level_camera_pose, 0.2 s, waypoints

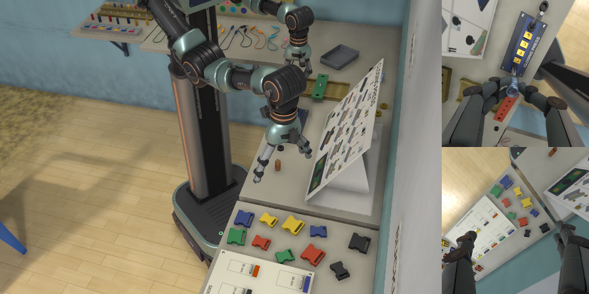R 91 780 771, 0 100 0, 84 0 55, 126, tips 0 -75 146, 12 74 147, -12 74 147. L 202 931 1344, 0 100 0, -100 0 -1, 10, tips 0 12 145, 12 -14 146, -12 -16 147. Base. Camera 1102, -5 68 73, 100 8 0
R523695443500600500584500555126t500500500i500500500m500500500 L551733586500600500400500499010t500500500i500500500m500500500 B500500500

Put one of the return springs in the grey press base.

L551733586500600499400500499000t500492497i500505498m500509497
